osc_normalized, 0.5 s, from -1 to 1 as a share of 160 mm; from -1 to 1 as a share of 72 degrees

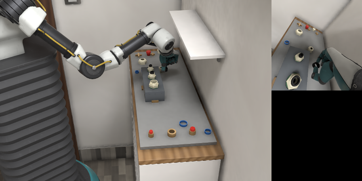R 577 -306 79, 0 1 -100, 81 59 0, 7, tips 18 30 106, 18 60 107, 6 43 68, -10 40 61, -21 40 54. Base. Camera -264 -1292 796, 47 70 -54, 81 -58 -3

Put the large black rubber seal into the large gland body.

[-0.582, -0.321, 0.190, 0.069, 0.030, -0.222, 0.91, -0.001, 0.006, -0.002, 0.000, 0.000, 0.000, 0.000, 0.006, -0.006, 0.001, 0.005, -0.007, 0.000, 0.000, 0.000, 0.000, 0.000, 0.000]
